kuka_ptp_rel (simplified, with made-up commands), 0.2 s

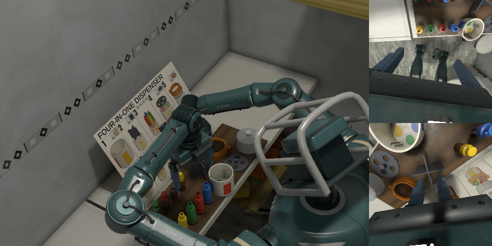R joints 104 5 -122 55 -61 75 -127, 583 -61 96, 0 -1 -100, 19 98 -1, 26. L joints 114 29 -91 102 113 -96 74, 408 83 258, 0 0 -100, 0 -100 0, 110. Torso joints 337. Base. Camera -467 706 1450, 60 -42 -68, -64 -76 -9

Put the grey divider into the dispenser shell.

R: PTP_REL {A1 -1.44, A2 0.57, A3 -0.24, A4 0.63, A5 -0.74, A6 -1.85, A7 0.14}
L: PTP_REL {A1 0.03, A2 0.05, A3 0.02, A4 0.09, A5 0.01, A6 0.01, A7 0.05}
